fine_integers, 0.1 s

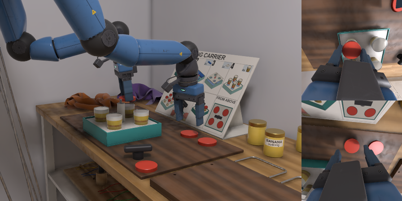R 605 -140 68, 12 4 -99, 27 -96 0, 73. L 472 53 127, 12 -3 -99, -26 -97 0, 58. Base. Camera -97 -1034 393, 51 83 -23, 85 -52 0
60477,-14003,6802,-30862,-4230,-1895,7276,47174,5319,12666,30913,-4112,1894,5764,0,0,0

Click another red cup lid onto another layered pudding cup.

60554,-13985,6373,-30994,-4179,-1086,7276,47140,5233,11586,30908,-4124,1900,5257,1,5,1
